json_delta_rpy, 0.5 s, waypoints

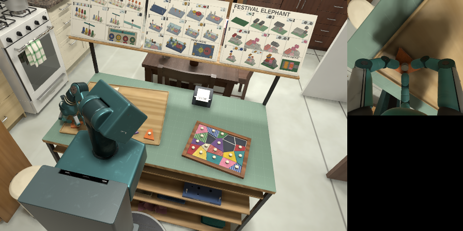R 431 413 21, 0 0 -100, 36 -93 0, 29, tips 0 -23 136, 20 12 137, -20 11 136. Base. Camera -291 -212 965, 70 9 -71, 20 -98 8

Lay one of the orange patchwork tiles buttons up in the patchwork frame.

{"arm": {"position": {"x": 0.5, "y": 0.4, "z": -7.7}, "grip": 0.10, "thumb": {"thumb_x": 0.0, "thumb_y": 7.5, "thumb_z": 0.1}, "index": {"index_x": -7.7, "index_y": -4.6, "index_z": 0.1}, "middle": {"middle_x": 6.0, "middle_y": -3.2, "middle_z": 0.0}}, "base": {"forward": -0.1, "left": 0.0, "turn_left": 0.0}}
